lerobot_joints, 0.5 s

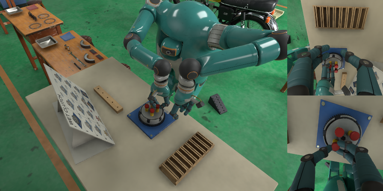R joints 98 -4 -58 63 70 -102 154, 401 197 107, 0 -1 -100, 31 -95 1, 10, tips 0 -15 145, 12 13 146, -12 10 146. L joints 137 89 -123 110 -68 77 36, 427 347 205, -1 1 -100, 100 -1 -1, 27, tips 0 23 145, 12 -22 146, -12 -22 146. Torso joints 460. Base. Camera 882 630 848, -46 -52 -72, -76 65 1
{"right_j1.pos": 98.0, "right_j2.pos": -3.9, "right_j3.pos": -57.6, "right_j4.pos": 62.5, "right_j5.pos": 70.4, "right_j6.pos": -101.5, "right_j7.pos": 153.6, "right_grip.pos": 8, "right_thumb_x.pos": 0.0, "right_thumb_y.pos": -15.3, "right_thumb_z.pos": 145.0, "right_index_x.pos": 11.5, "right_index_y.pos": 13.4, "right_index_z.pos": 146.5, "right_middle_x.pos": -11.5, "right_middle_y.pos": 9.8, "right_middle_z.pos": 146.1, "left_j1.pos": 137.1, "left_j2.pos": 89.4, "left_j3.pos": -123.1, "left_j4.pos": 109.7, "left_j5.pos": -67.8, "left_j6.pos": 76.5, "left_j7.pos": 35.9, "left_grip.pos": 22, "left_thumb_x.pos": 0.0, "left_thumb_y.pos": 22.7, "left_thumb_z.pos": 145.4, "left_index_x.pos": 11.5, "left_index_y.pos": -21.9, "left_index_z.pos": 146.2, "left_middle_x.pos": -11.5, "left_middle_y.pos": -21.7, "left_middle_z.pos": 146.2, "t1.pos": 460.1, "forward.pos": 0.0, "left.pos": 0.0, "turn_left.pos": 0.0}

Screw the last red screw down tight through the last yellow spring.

{"right_j1.pos": 98.8, "right_j2.pos": -3.6, "right_j3.pos": -57.3, "right_j4.pos": 62.7, "right_j5.pos": 71.4, "right_j6.pos": -101.5, "right_j7.pos": 146.2, "right_grip.pos": 14, "right_thumb_x.pos": 0.0, "right_thumb_y.pos": -19.9, "right_thumb_z.pos": 145.2, "right_index_x.pos": 11.5, "right_index_y.pos": 18.2, "right_index_z.pos": 146.5, "right_middle_x.pos": -11.5, "right_middle_y.pos": 14.6, "right_middle_z.pos": 146.3, "left_j1.pos": 137.0, "left_j2.pos": 89.4, "left_j3.pos": -123.2, "left_j4.pos": 109.7, "left_j5.pos": -67.8, "left_j6.pos": 76.5, "left_j7.pos": 35.9, "left_grip.pos": 22, "left_thumb_x.pos": 0.0, "left_thumb_y.pos": 23.6, "left_thumb_z.pos": 145.0, "left_index_x.pos": 11.5, "left_index_y.pos": -22.5, "left_index_z.pos": 146.2, "left_middle_x.pos": -11.5, "left_middle_y.pos": -21.3, "left_middle_z.pos": 146.1, "t1.pos": 460.2, "forward.pos": 0.1, "left.pos": 0.0, "turn_left.pos": 0.0}
